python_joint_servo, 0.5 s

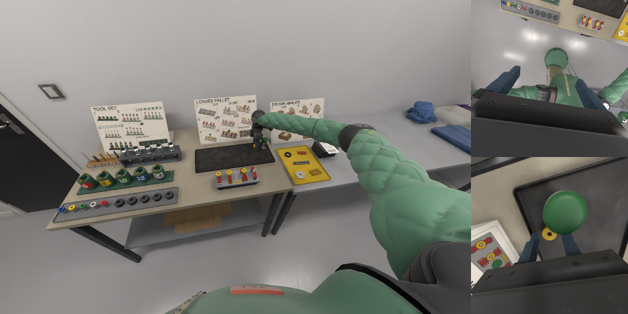R joints 70 36 -88 70 -102 76 -56, 928 -292 31, 0 0 -100, -100 0 0, 42. L joints 161 54 -105 112 -34 113 -116, 420 262 870, 0 0 -100, 0 -100 0, 110. Torso joints 828. Base. Head -10 45. Camera 143 -13 739, 69 -12 -71, -17 -98 0
right.servo_j([1.228, 0.636, -1.528, 1.214, -1.779, 1.322, -0.972])
right.gripper.move(0.042)
left.servo_j([2.813, 0.935, -1.839, 1.948, -0.600, 1.970, -2.018])
left.gripper.move(0.110)
torso.move(0.828)
base.move(0.000, 0.000, 0.000)
head.move(-0.175, 0.784)

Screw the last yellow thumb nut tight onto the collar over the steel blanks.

right.servo_j([1.221, 0.633, -1.530, 1.209, -1.782, 1.315, -0.973])
right.gripper.move(0.002)
